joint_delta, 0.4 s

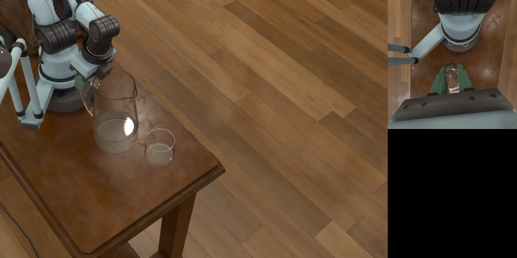R joints 42 -32 103 -4 109 -12, 93 -105 166, -30 17 -94, 51 86 -1, 26. Camera 323 -858 947, 5 64 -77, 99 6 12

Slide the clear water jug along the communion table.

R491510506572507695474
